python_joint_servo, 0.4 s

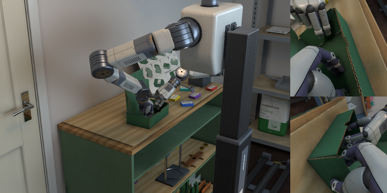R joints -9 36 -27 109 64 -44 -93, 380 -125 45, 50 14 -86, -14 99 8, 13, tips 15 34 123, 23 64 125, 6 61 124, -10 42 58, -22 41 52. L joints 67 28 -125 106 19 -29 46, 359 20 28, 5 8 -100, -27 96 6, 31, tips 15 -24 124, 24 -69 125, 6 -71 125, -10 -40 66, -22 -39 60. Torso joints 889. Base. Camera -677 1542 903, 52 -76 -38, -82 -57 0
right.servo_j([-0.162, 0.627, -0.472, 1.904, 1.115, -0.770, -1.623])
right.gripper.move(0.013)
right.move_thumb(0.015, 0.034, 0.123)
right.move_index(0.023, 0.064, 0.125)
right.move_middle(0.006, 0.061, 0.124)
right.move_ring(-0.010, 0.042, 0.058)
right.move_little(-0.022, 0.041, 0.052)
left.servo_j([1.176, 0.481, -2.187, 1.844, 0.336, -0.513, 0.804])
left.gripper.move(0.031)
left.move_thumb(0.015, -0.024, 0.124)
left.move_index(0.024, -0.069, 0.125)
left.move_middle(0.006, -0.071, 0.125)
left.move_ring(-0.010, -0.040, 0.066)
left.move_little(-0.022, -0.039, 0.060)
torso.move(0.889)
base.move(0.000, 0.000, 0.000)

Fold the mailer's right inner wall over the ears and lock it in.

right.servo_j([-0.128, 0.665, -0.446, 1.775, 1.591, -0.833, -2.002])
right.gripper.move(0.000)
right.move_thumb(0.019, 0.059, 0.113)
right.move_index(0.021, 0.049, 0.120)
right.move_middle(0.005, 0.047, 0.117)
right.move_ring(-0.010, 0.043, 0.056)
left.servo_j([1.167, 0.466, -2.207, 1.821, 0.345, -0.528, 0.797])
left.move_thumb(0.014, -0.024, 0.124)
left.move_index(0.024, -0.070, 0.126)
left.move_little(-0.021, -0.039, 0.060)
